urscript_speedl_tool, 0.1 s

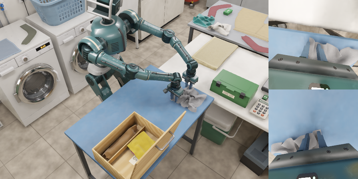R 241 1270 1131, 1 100 1, -69 0 73, 27. L 363 1270 1253, 0 100 -1, 69 0 -73, 24. Base. Camera 2084, -3 72 70, 100 4 0

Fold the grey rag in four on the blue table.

speedl(in_tool([0.003, -0.005, 0.000, 0.05, 0.02, -0.01]), a=5) # right
rq_move(202) # right
speedl(in_tool([-0.001, 0.010, 0.005, 0.00, 0.00, 0.00]), a=5) # left
rq_move(206) # left
set_base([0.000, 0.000, 0.00])
